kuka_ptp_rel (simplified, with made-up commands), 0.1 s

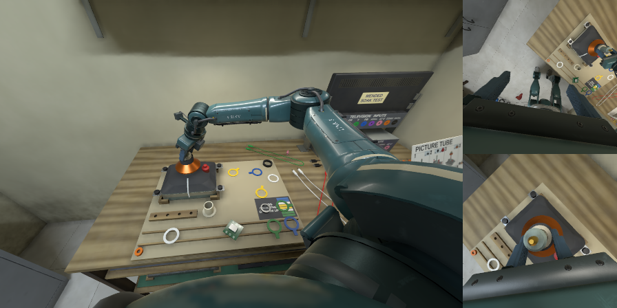R joints 93 41 -102 86 -95 55 17, 602 -174 195, 39 23 -89, 51 -86 0, 43. L joints 146 11 -138 48 -31 108 -158, 500 181 564, 0 0 -100, 0 -100 0, 110. Torso joints 423. Base. Head -34 39. Camera 100 -49 583, 64 -44 -62, -57 -82 0

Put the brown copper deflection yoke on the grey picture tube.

R: PTP_REL {A1 -0.30, A2 -0.06, A3 -0.07, A4 -0.12, A5 -0.18, A6 -0.28, A7 0.01}
R: GRIP(33.1)
L: PTP_REL {A1 -0.04, A2 -0.03, A3 0.00, A4 -0.07, A5 0.00, A6 0.02, A7 -0.01}
